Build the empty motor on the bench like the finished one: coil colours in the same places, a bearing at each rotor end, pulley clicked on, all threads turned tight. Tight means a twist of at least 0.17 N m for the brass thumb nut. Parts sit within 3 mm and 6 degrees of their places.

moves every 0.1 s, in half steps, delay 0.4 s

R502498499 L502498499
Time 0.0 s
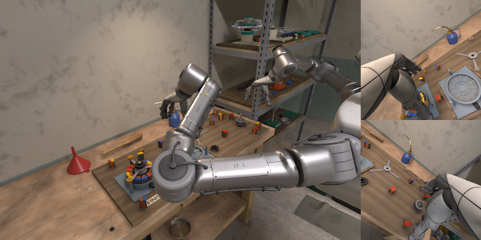C528 R593614506500600500433500574103t509490633i525612635m507613635r489613631e685586527 L489604443500600500567500426104t509510633i525388635m507387635r489387631e490590343

hold
R502500499
Re498500501 Le500498500
Re500496500 L503500496e501496497
Le501494497
R503500496e503490501 Le501494497
Re503488501 L502500499e501492497
Re504488500 Le502488499
Re503488498 Le501488497
Re503486498 Le503486496
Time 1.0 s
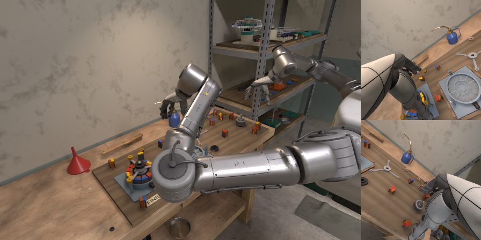C528 R593614507500600500433500574103t509490633i525612635m507613635r489613631e686585527 L489604443500600500567500426104t509510633i525388635m507387635r489387631e490588343

Re503486498 Le503486496
Re503482498 Le503484496
Re503484498 Le503484496
R502500499e503484498 Le503484496
Re503484498 Le503486498
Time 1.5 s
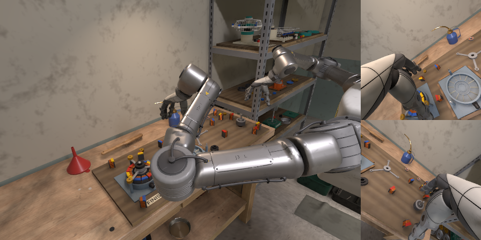C528 R593615506500600500433500574103t509490633i525612635m507613635r489613631e687581526 L489604443500600500567500426104t509510633i525388635m507387635r489387631e490585341

Re503484496 Le503486498
Re503484496 Le503484498
Re503484496 Le503484498
Re503484496 Le503486498
Re503486496 Le504486500
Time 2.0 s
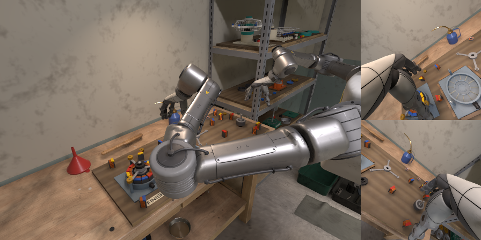C528 R593615506500600500433500574103t509490633i525612635m507613635r489613631e688575526 L489604443500600500567500426104t509510633i525388635m507387635r489387631e491580339

Re503486496 Le504486500
Re503486496 Le504486500
Re502484495 Le504486500
R501496497e502484495 Le506484499
Re502482495 Le506482499
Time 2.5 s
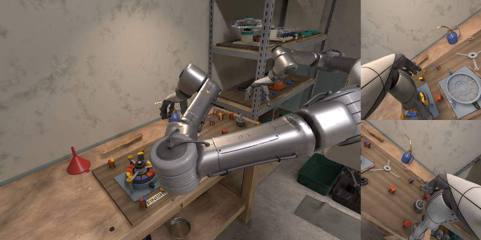C528 R593615506500600500433500574103t509490633i525612635m507613635r489613631e690571525 L489604443500600500567500426104t509510633i525388635m507387635r489387631e492575338

Re502484495 Le506484499
Re503488496 L501498497e505488502
Re501490497 L502496499e504492503
Re501492497 Le504494503
R502496499
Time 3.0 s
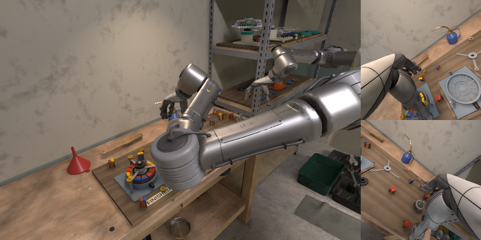C528 R593615506500600500433500574103t509490633i525612635m507613635r489613631e690566524 L489604443500600500567500426104t509510633i525388635m507387635r489387631e494570336

hold
Re497498499 Le500498504
hold
hold
hold
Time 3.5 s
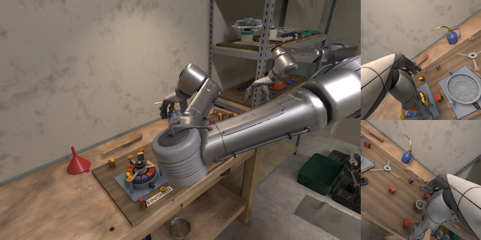C528 R593615506500600500433500574103t509490633i525612635m507613635r489613631e691563523 L489604443500600500567500426104t509510633i525388635m507387635r489387631e495568336

hold
B502501500
B508506500
B518513500
B529519500
B537525500
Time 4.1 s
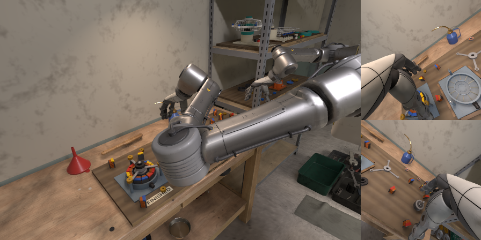C528 R593614506500600500433500574103t509490633i525612635m507613635r489613631e691563523 L489604443500600500567500426104t509510633i525388635m507387635r489387631e495567336

B543529500
B547532500
B549533500
B548533500
B545531500
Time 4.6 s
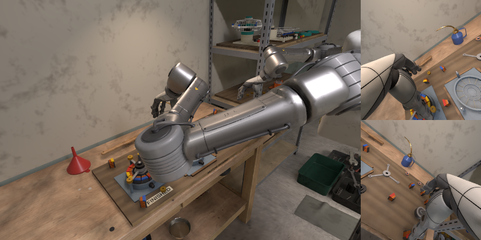C528 R581614510500600500433500574103t509490633i525612635m507613635r489613631e677563526 L477603446500600500567500426104t509510633i525388635m507387635r489387631e482567339

B540527500
B532522500
B523516500
B513509500
hold
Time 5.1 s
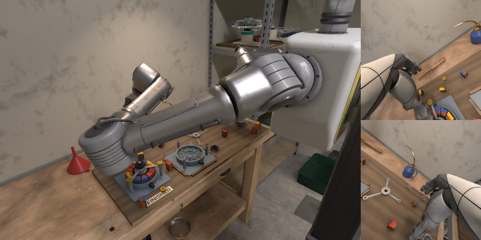C528 R550614517500600500433500574103t509490633i525612635m507613635r489613631e648563533 L446604453500600500567500426104t509510633i525388635m507387635r489387631e452567346

hold
hold
hold
hold
hold
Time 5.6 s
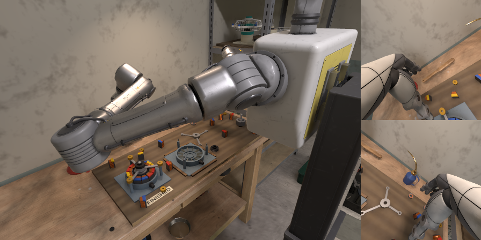C528 R537614520500600500433500574103t509490633i525612635m507613635r489613631e636562536 L433604456500600500567500426104t509510633i525388635m507387635r489387631e439567349

hold
hold
hold
hold
R501500497
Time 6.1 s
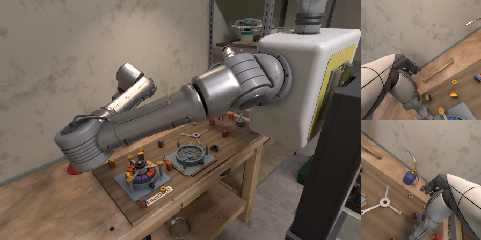C528 R538615520500600500433500574103t509490633i525612635m507613635r489613631e636563536 L434604456500600500567500426104t509510633i525388635m507387635r489387631e440567349

R496502493495502503500
R491506480483506507500
R485508465472510511500e496512497
R479510450458516514500e495518496
R470506437444524519500e496526493
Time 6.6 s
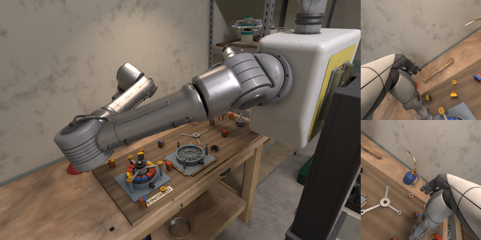C528 R538614520500600500433500574103t509490633i525612635m507613635r489613631e636563536 L434604456500600500567500426104t509510633i525388635m507387635r489387631e440567349

R460500428430532523500e499536489
R452488426418540525500e499540487
R443470431404548526500e502546483
R434450443390558524500e503550480
R430434468377568522500e503556476
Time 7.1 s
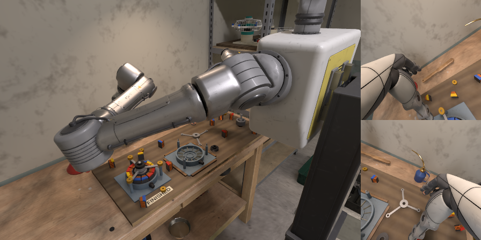C528 R532617508487595470442517579103t509490633i525612635m507613635r489613631e635567535 L434604456500600500567500426104t509510633i525388635m507387635r489387631e440567349

R428424506366578517500e505560472
R428422551355584514500e507564467
R437432601344590511500e508566461
R455458651336594509500e510568456
R479496690330596507500e510568451
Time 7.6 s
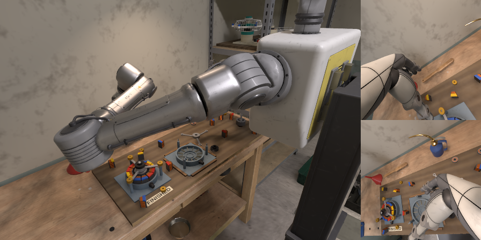C528 R514605490443533425468575557103t509490633i525612635m507613635r489613631e635579530 L434604456500600500567500426104t509510633i525388635m507387635r489387631e440567349

R509524706331594513500e509562454
R532528695341590522500e509546463
R550532669353586527500
R562548641364582527500
R573576615370580526500e502522483
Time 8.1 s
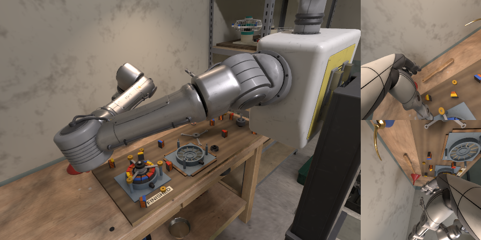C528 R497589525407464509465579449103t509490633i525612635m507613635r489613631e637595521 L434604456500600500567500426104t509510633i525388635m507387635r489387631e440567349

R577596590377576522500e498520485
R574598567386572517500e492510493
R563582547398566513500e485498506
R551568526409560509500e480490513
R542558506421554505500e479488516
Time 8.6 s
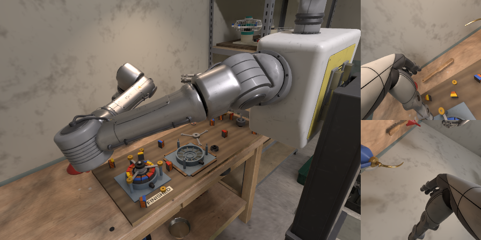C528 R512603571453524585412481456103t509490633i525612635m506613635r489613631e640601515 L434604456500600500567500426104t509510633i525388635m507387635r489387631e440567349

R538550490429548500500e481488515
R534542479439540497500e483488514
R527532474448534497500e483488511
R522524474457528496500e483490511
R517518477468520495500e487494510
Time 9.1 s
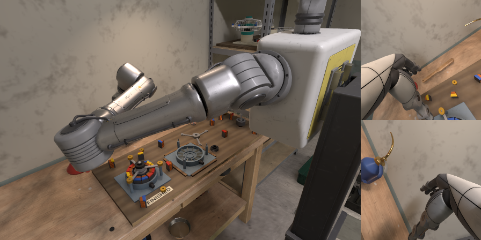C528 R529628581488587548414467539103t509490633i525612635m507613635r489613631e638601516 L434604456500600500567500426104t509510633i525388635m507387635r489387631e440567349

R513512482476514495500e488496507
R508506486486508496500e490496506
hold
hold
R502496499500500500500
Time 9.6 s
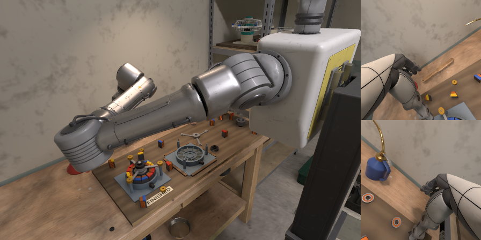C528 R536638573498600506430494571103t509490633i525612635m507613635r489613631e636599518 L434604456500600500567500426104t509510633i525388635m507387635r489387631e440567349

R502498499
hold
hold
hold
R503496496
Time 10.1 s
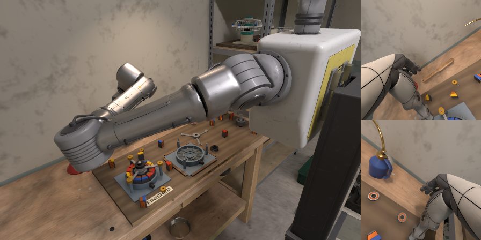C528 R537639571500600500433500574103t509490633i525612635m507613635r489613631e636599519 L434604456500600500567500426104t509510633i525388635m507387635r489387631e440567349

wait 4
Rr500495501
Rr499471498
Ri501500500r499437474
Rr500440447
Rr506467450
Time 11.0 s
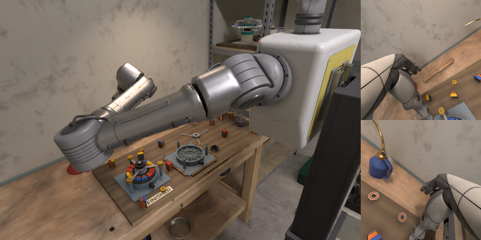C528 R537639571500600500433500574103t509490633i525612635m507613635r489613631e636599519 L434604456500600500567500426104t509510633i525388635m507387635r489387631e440567349

Rr502494469
Rr500500490
Rr500500495
hold
Li498500500m499513500r500505501
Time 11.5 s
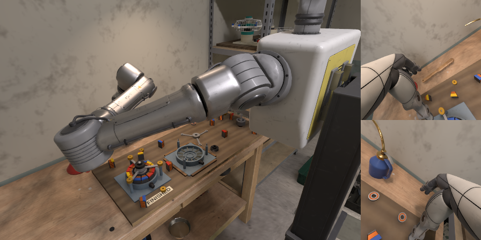C528 R537639571500600500433500574103t509490633i526612635m507613635r489543579e636599519 L434604456500600500567500426104t509510633i525388635m507387635r489387631e440567349

Li495500500m498542489r499529498
Li493500500m499559463r499563474
Li494500500m501546449r500560447
Lm501521460r506533450
Lr502507472
Lm501501495r500501492
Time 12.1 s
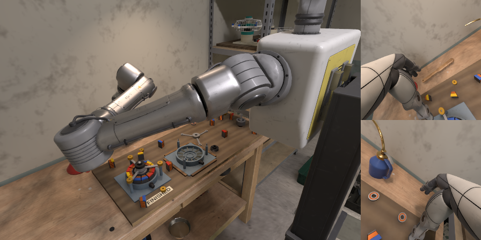C528 R537639571500600500433500574103t509490633i526612635m507613635r490543572e636599519 L434604456500600500567500426097t509510633i523388635m505407634r488398632e440567349

Lr500500494
hold
Lr500499497
hold
hold
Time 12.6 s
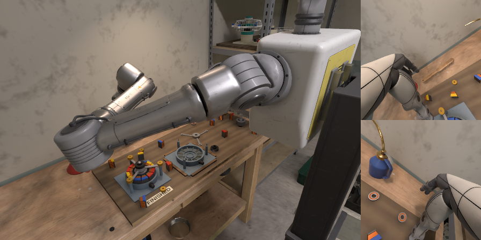C528 R537639571500600500433500574103t509490633i526612635m507613635r490543572e636599519 L434604456500600500567500426073t509510633i517388634m506453581r490457576e440567349

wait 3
R502506499t501504501i500497501m500498500 L495510498499512503500t501496500i500507501
R502516499t501507501i500494501m500494500 L487524498497526504500t501493501i499510501
R501526497t502510500i500491500m500491500 L479536496496540505500t502490501i500511501
R501532497t502510500i500490500m500490500 L474544494497550506500t502490500i500510500
R501536497t502510500i500491499m500490500 L471550493498554508500t502490500i500510500
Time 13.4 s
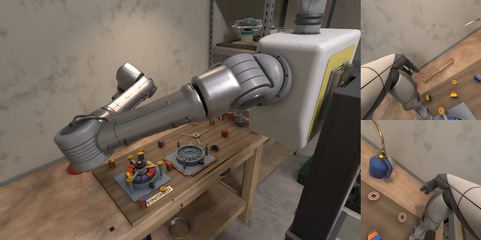C528 R537639571500600500433500574103t509490633i526612635m507613635r490543572e636599519 L434604456500600500566500425073t509510633i517388634m507453581r490457572e440567349

R502536499t502510500i500491500m500490500 L472550495499554510500t502490500i500511500
R503536498t502510500i500490500m500489500 L472548495499554510500t502490500i500511500
R503536498t502510500i500490500m500489500 L472550495500554509500t502489500i500511500
R502534499t502510500i500489500m500489500 L474550494500554509500t502490500i500510500
R502532499t500504500i500498500m500498500r500500499 L473550492500554509500t502491500i500505500
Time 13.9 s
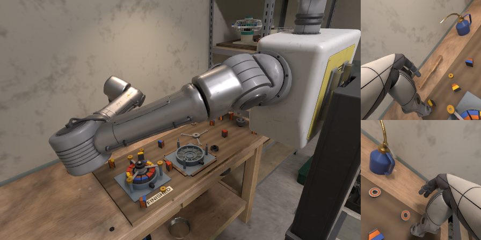C528 R537647571500600500433500574076t511505634i526597635m506599635r490543572e635601516 L427615455493600497530499405049t511495634i516407635m507453581r490457572e440565344

R502526499t502523496i499489499m500489498r500500497 L471548493503556510500t499498500i500505500m500500499
R502520499t500499500i500497500m500498500r499500500 L471548493503556510500t501480496i503523494m500500497r500500497
Rt500498501i500498500m500497501r500500501 L471548493503554510500t500502500i500501500m500499500r499500500
Rm500501501 L474548494503554510500t500502501m500500501
R503498498 L474548494505556509500t499506501r500500501
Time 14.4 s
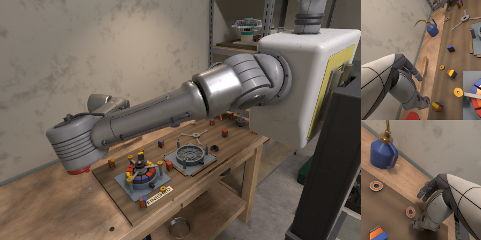C528 R537657571500600500433500574049t513519634i526585636m506585635r490543571e634605513 L419629454485599503481500402026t514479634i516421635m507453581r490457572e439562344

L473548492507556508500
L473548492506554506500t500499500
L474548494506552506500
L480538497506542506500
L487526498505532504500
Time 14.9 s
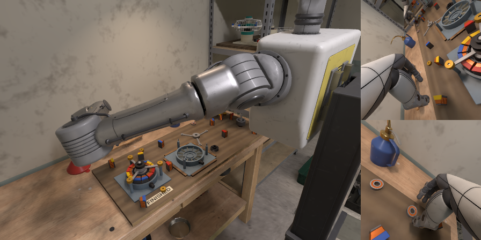C528 R537659571500600500433500574043t514521634i525581635m506581635r490543571e634606512 L410643454481597516435500424023t514477634i517423635m507453580r489457571e439566353

L495512496
L501502497499506503500
hold
hold
L502498499
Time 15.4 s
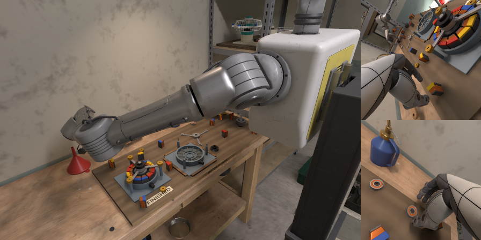C528 R537659571500600500433500574044t514521634i525581635m506581635r490543571e634606512 L405653453486595528411501454022t514476634i517423635m507453580r489457571e441575367

hold
L503498498
hold
L503496496
hold
hold
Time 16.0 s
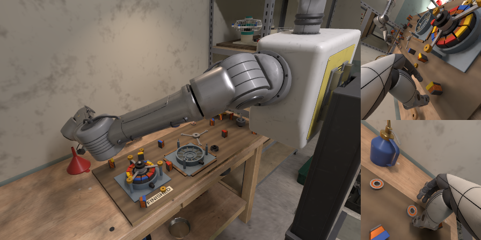C528 R537659571500600500433500574044t514521634i525581635m506581635r490543571e634606512 L405654453486595528411500455022t514476634i517423635m507453580r489457571e441576369

hold
R500520500
R497538499
R497542499
R500534500
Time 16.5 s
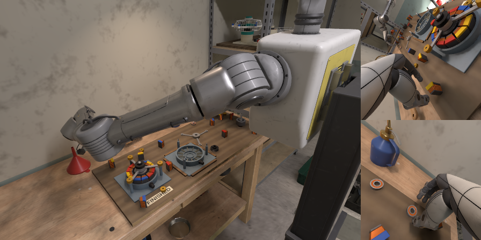C528 R537659571500600500433500574044t514521634i525581635m506581635r490543571e634606512 L405653453486595527411500455022t514476634i517423635m507453580r489457571e441575368

R502520499
R503506498
hold
hold
Rt501503500i500498500m500498500
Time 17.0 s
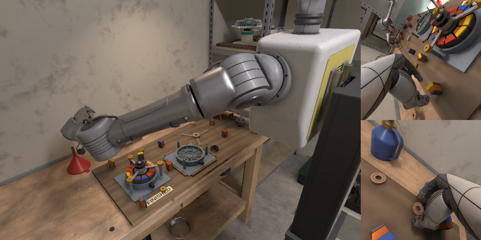C528 R536668571500600500433500574044t514521634i525581635m506581635r490543571e631609510 L405653453486595527411500455022t514476634i517423635m507453580r489457571e441575368

Rt501507500i500495500m500495500
Ri500495500
Rt501506500i500495500m500495500
Rt501506500i500495500m500495500
Rt501506500i500495500m500495500
Rt501507500i500495500m500495500
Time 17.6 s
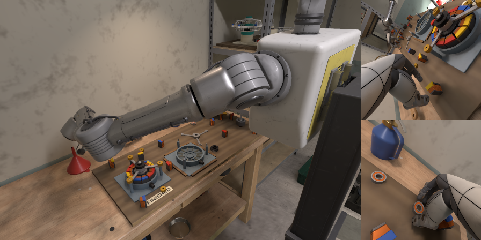C528 R536668571500600500433500574039t514523635i525579635m506579635r490543571e631609510 L405653453486595527411500455022t514476634i517423635m507453580r489457571e441575368

Rt500502499i500495500m500499500
Rt501507498i500498499m500498499
Rt502515496i499495498m500495497r500501498
Rt502523493i499493497m500491496r500500497
Rt502523493i499491497r500500497
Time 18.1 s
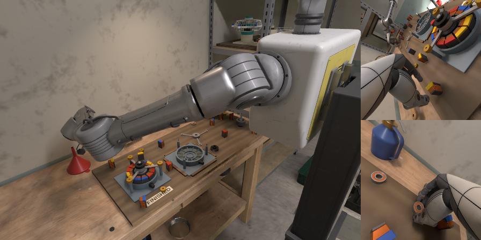C528 R536668571500600500433500574027t515528635i526571636m506572636r490543571e631609510 L405653453486595527411500455022t514476634i517423635m507453580r489457571e441575368

R502494499t502522494m500491497r500500497
R500476496t502521494i498490497r500500497
R498456488500498500500t502520494r500500497
R490438465500496500500t502520494m500490496r500500497
R481430437500494500500t502520494r500501497e508490507
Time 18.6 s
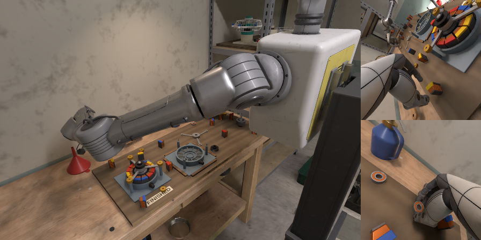C528 R536668571500600500433500574023t515531634i526570635m506571635r490543569e631609510 L405653453486595527411500455022t514476634i517423635m507453580r489457571e441575368

R475438418500494500500t502520494r500501497e503498501
R472452408500494500500t502520494r500501497 L503498498
R471464402500494500500t502520494
R470472400498494501500t502520494r499501499
R468480397497494499500t502520494r499502499
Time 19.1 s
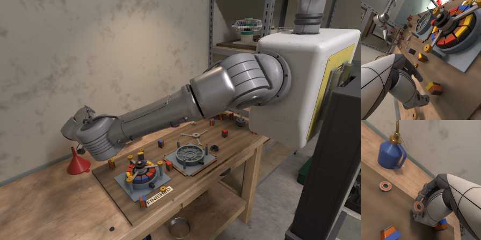C528 R534657564500600500431500573023t515531634i526571635m507571635r490544564e634607511 L405653453486595527411500455022t514476634i517423635m507453580r489457571e441575368

R468484397499492498500t502520494
R469488398500492500500t501520494
R470492396498494501500t501520494e464522476
R470494396498494501500t501520494
R469496398500494500500t501520494
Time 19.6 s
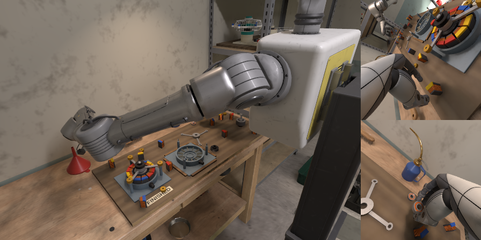C528 R526647539500600500427500569023t515531634i526571635m507571635r489546561e631612507 L405654453486595527411500455022t514476634i517423635m507453580r489457571e441575368

R469502398499494498500t501520494
R469506398499494498500t501520494
R470508400498494501500t501520494
R472512399498494501500t501520494e458520461
R472518399500494500500t501520494
